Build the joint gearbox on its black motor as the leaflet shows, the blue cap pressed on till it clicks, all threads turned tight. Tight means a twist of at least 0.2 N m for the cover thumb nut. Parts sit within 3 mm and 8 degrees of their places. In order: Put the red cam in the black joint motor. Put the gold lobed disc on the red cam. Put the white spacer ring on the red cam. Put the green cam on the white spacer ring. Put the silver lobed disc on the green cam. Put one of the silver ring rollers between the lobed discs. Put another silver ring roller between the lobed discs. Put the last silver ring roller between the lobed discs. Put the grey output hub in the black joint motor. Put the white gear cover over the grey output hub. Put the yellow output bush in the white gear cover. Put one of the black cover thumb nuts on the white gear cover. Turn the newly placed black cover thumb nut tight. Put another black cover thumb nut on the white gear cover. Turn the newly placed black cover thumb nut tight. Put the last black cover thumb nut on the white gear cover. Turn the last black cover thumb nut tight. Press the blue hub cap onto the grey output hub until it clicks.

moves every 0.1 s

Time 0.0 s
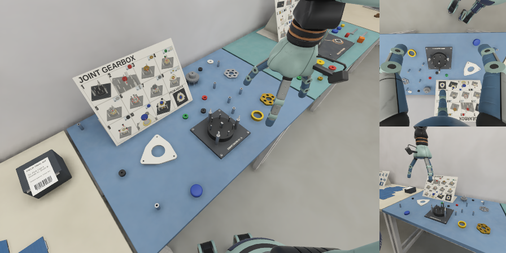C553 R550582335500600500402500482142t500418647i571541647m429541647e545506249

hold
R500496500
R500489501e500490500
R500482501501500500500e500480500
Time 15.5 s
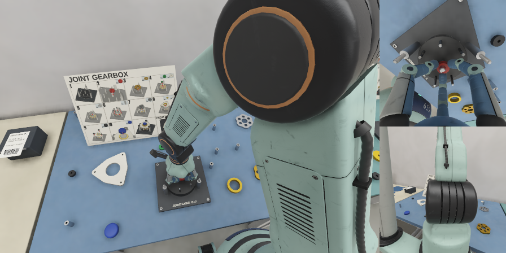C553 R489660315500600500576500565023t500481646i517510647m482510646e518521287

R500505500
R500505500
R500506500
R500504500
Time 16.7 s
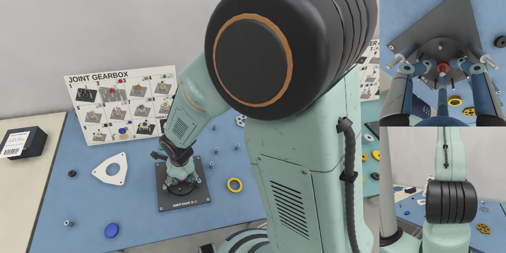C553 R489663315500600500576500565033t500476646i522512647m479512647e516522289

hold
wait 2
R500491500
R501481500
R505474502
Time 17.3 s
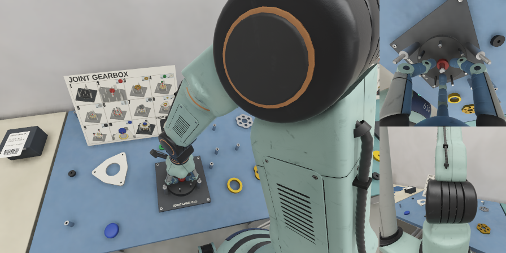C553 R489659315500600500576500566033t500476646i522512647m479512647e519520286

R511471506499499500500t500494500i505503500m495503500
R521481512499497500500t500482500i515509500m485509500
R531495517500496500500t500471500i525514500m475515500
R536503520500496499500t500472500i525514500m475515500
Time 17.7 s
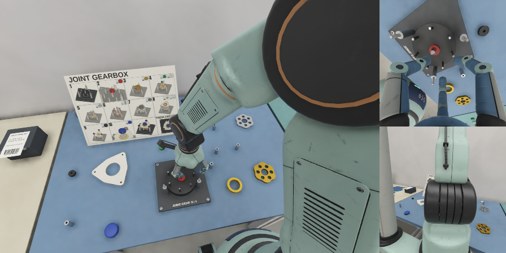C553 R498651320499600500573501568063t500459647i534519647m467519647e527516282

R536506519500496499500i517510499
R536507518500495500500
R537508517500495500500
R538508515501496499500
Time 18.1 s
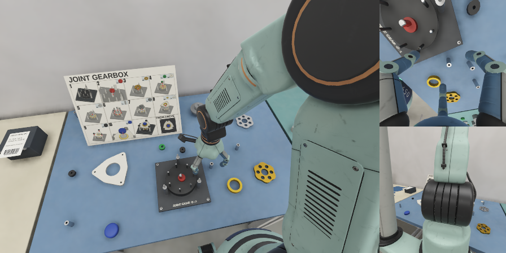C553 R514654328499600499568501573100t500442647i550529647m450529647e532517287

R538507512501496499500
R540507509500495499500
R540508506500495499500
R540508502501495499500
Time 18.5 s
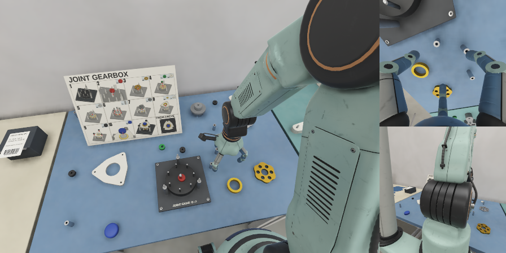C553 R531657332499600499563501578101t500441647i551529646m450529647e539518292

R540507499501495499500
R540507496500496500500
R541508494500496500500
R541507492500496499500
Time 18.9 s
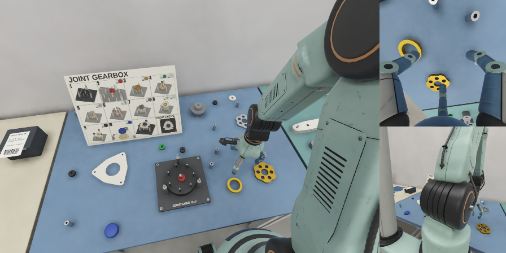C553 R549660331499600500557501582101t500441647i551529646m450529647e547519294

R540507491500495499500
R539507491500495499500
R535507492500496499500
R524507495
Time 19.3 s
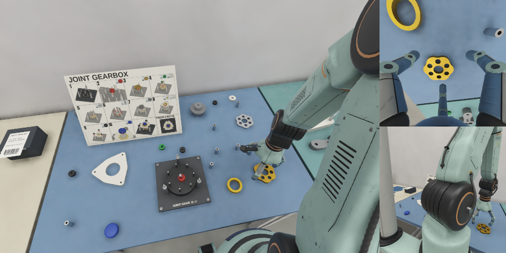C553 R566663327499600500551500586101t500441647i551529646m450529647e556521295

R514508497500499499500
R506505499500499499500
hold
R500500500
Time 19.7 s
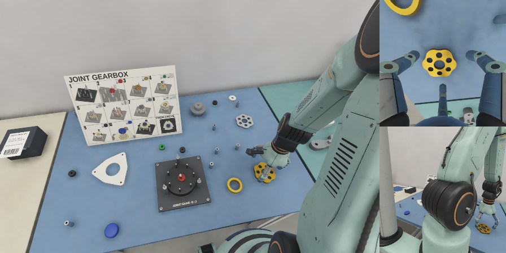C553 R570666326500600500550500586101t500441647i551529646m450529647e558522297

hold
R500501500
R501507502
R501513503500501500500
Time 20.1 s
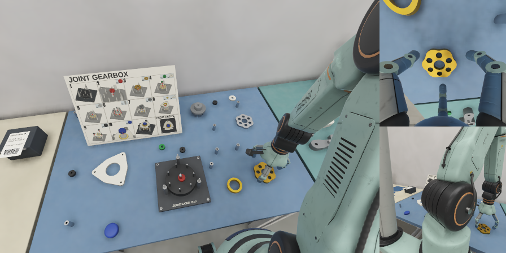C553 R570667327500600500550500586101t500441647i551529646m450529647e558523299

R501515502
R500513501
hold
R500502500
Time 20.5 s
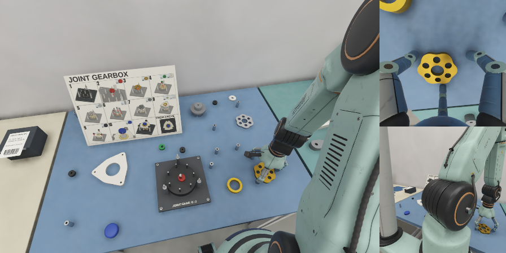C553 R570672327500600500551500586101t500441647i551529646m450529647e560527303

hold
Rt500507500i495497500m504497500
hold
hold
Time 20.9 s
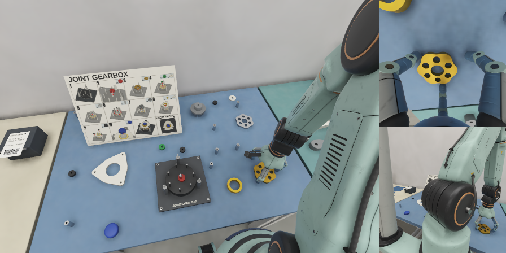C553 R570672327500600500551500586094t500446647i548527646m451528647e560527303

Rt500497500i495497500m504498500
Rt500496500i495498500m504498500
Ri495498500m504498500
Ri495498500m504497500
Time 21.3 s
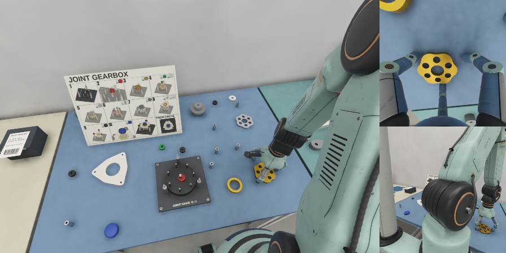C553 R570672327500600500551500586090t500443647i543525646m454526647e560527303

Ri496497500m500499500
Ri496497500m499500500
Ri496497500
Ri496498500
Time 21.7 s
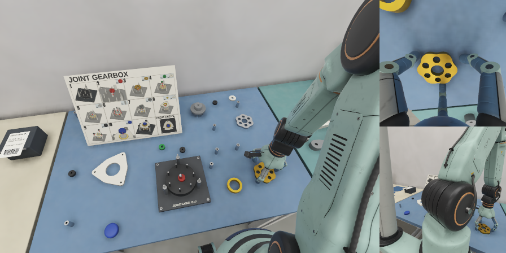C553 R570672327500600500551500586087t500443647i538522646m454526647e560527303

Ri496498500
Ri496498500
Ri496498500
Ri496497500
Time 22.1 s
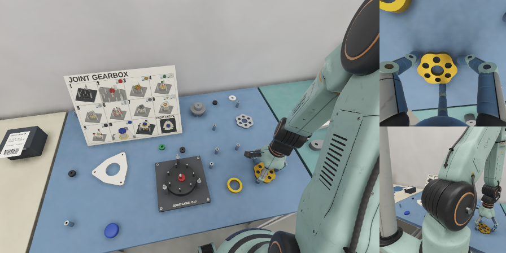C553 R570672327500600500551500586084t500443647i534520646m454526647e560527303

Ri496497500
Ri496497500
Ri496498500
Ri496498500
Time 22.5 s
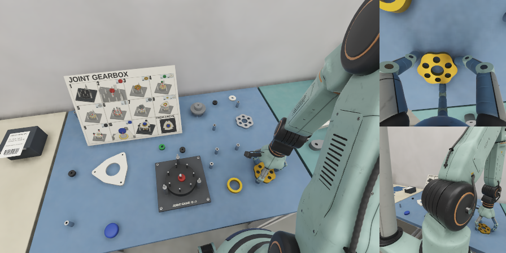C553 R570672327500600500551500586081t500443647i530517646m454526647e560527303

Ri496498500
Ri496498500
Rt500501500i499500500m501500500
Rt500505500i496498499m506497500
Rt500510500i491495497m511494500
Rt500513499i486492494m516491498
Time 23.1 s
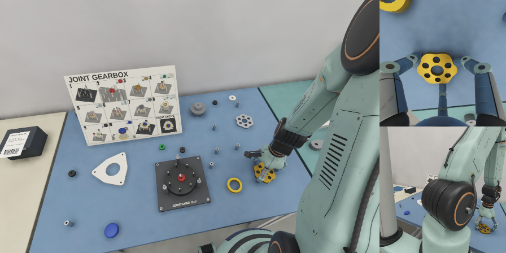C553 R570672327500600500551500586075t500447647i527515646m455526647e560527303

hold
R500501500
R500503500i487493495
R499504500499500500500
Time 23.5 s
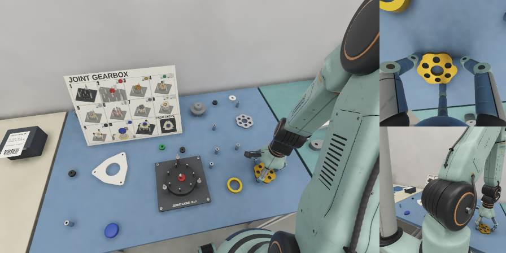C553 R570672327500600500551500586073t500448647i526515646m456525646e560527303

R499506500
hold
R500506500
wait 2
Rt500516499i481490493m522488497
Rt500519498i478488490m526485495
Rt500520498i477487490
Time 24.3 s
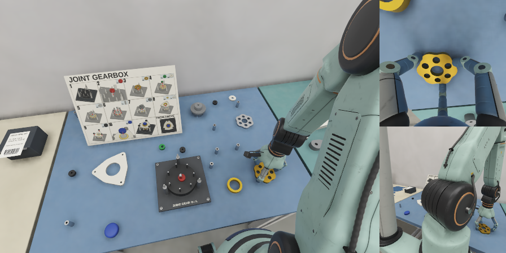C553 R570672327501600500551500586073t500448646i526514645m456525646e560527304

R499504500
R499491500500499501500t500519497m526485495
R496477499501498501500
R482473497501493501500
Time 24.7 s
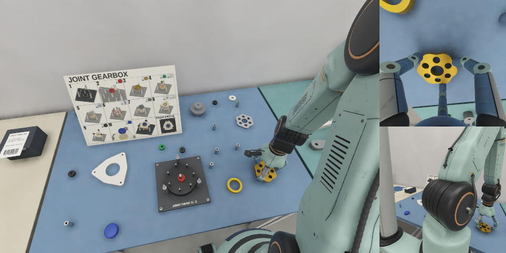C553 R569668327500600500550500587072t500448646i526515646m456525646e558524299

R466476495500486501500
R459481495499483500500
R458484494499482500500
R458485494500482501500
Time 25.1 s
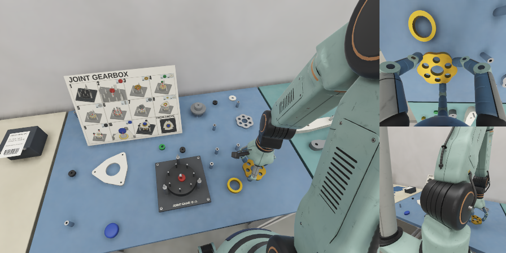C553 R553659325501600500528500596072t500448646i526514646m456525646e548517290

R458485493500482501500
R457485493500482500500
R456484494500482501500
R458485494499482501500
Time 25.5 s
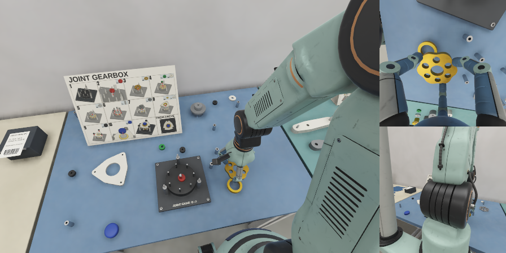C553 R534653322500600501502499600072t500448646i526514646m456525646e541513282

R458485494499482501500
R457485494500482501500
R456485494500482501500
R457485494500482501500
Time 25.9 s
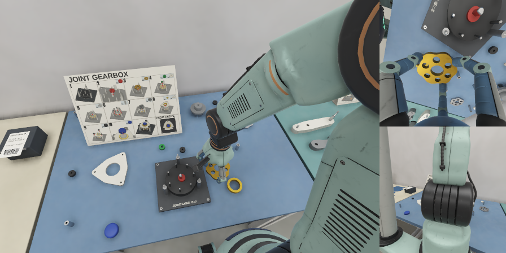C553 R516647319500600500475500597072t500448646i526514646m456525646e536512276

R456484494499481501500
R458486494499482500500
R458487494500482500500
R459493495500483501500
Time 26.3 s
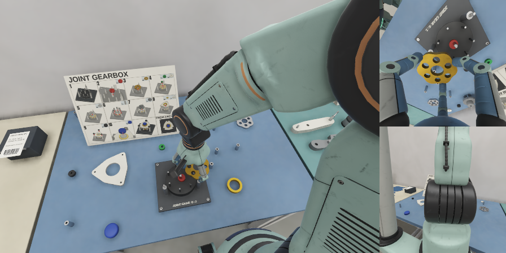C553 R497641316501600500449500586072t500448646i526514646m456525646e532512273

R463502495499485501500
R476515497499490501500
R488526499500495501500
R497528499
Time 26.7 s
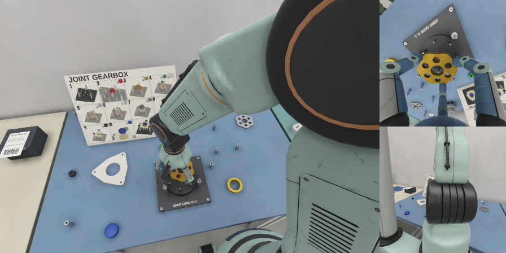C553 R486647315500600500436500577072t500448646i526514646m456525646e524515278

R500523499
R500514500
R500505500
hold
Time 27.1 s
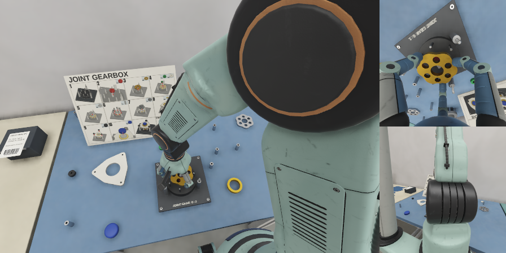C553 R486654315500600500436500577072t500448646i526514646m456525646e520518283

R500499500
hold
hold
R500500500500499499500
R500501500
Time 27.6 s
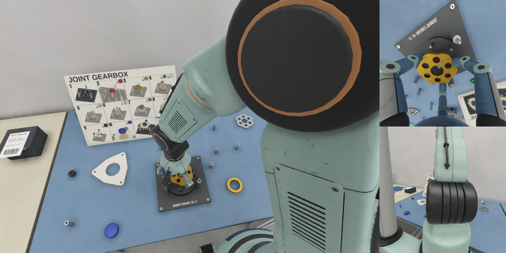C553 R486654315500600500436500577072t500448646i526514646m456525646e519518283

R500502500501500499500
R500503500
R500503500i477487488
R500504500
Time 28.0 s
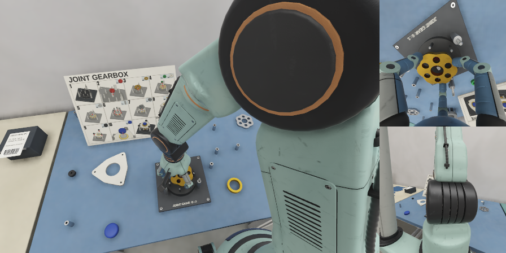C553 R486656315501600501436500577072t500448646i526514646m456525646e518519284

R500504500
R500504500
R500504500
R500504500
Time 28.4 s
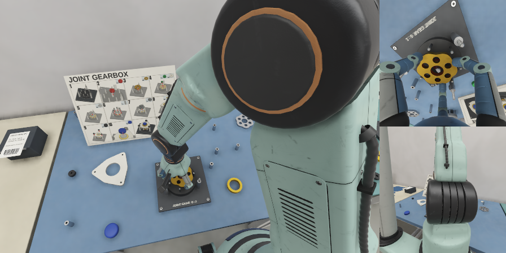C553 R486658315501600501436500577072t500448646i526514645m456525646e517520285

R500504500
R500504500
R500504500
R501504500
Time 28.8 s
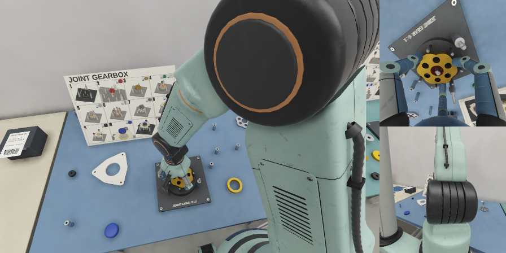C553 R486660315501600501436500577072t500448646i526514645m456525646e516521286

R501504500
R500504500
R500505500
R500499500
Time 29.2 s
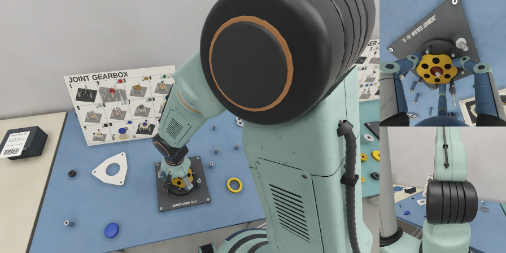C553 R486661315501600501436500577072t500448646i525514645m456525646e515522287

hold
hold
hold
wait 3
R499499499500499499500
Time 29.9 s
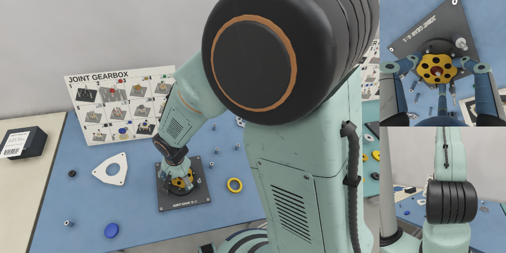C553 R486661315501600501436500577072t500448646i525514645m456525646e515522287

R499499499501499498500
R499500499
R500502499
R500503500
